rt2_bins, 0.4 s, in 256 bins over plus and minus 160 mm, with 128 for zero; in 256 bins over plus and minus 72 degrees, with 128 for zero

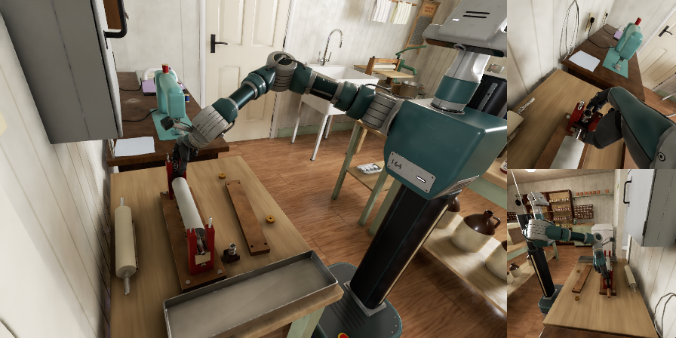R 654 -349 886, 27 0 -96, 0 -100 0, 40, tips 15 19 124, 24 75 126, 7 75 126, -10 40 66, -21 39 59. Base. Camera 765 343 1339, -40 -74 -55, -90 42 10

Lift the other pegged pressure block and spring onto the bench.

0 131 129 117 128 128 128 206 128 132 128 128 122 128 128 123 128 128 128 128 128 128 128 128 128 128
